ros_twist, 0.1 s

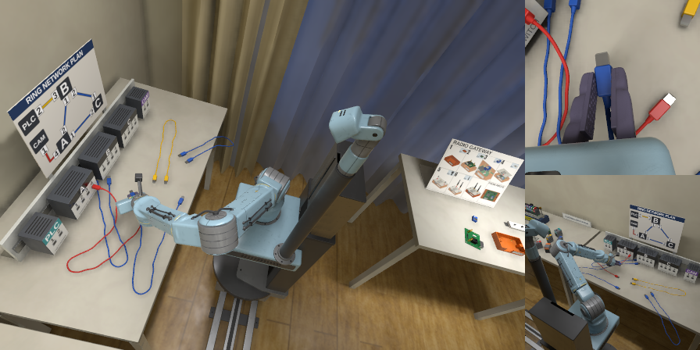R 559 119 88, 55 -58 -60, -72 -69 0, 15. Base. Camera 195 690 1105, -8 -63 -77, -96 -15 22

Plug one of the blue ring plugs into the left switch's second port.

twist: {linear: {x: 0.096, y: 0.057, z: 0.005}, angular: {x: 0.03, y: 0.00, z: 0.71}}
gripper: {position: 0.000}
cmd_vel: {linear: {x: 0.000, y: 0.000}, angular: {z: 0.00}}
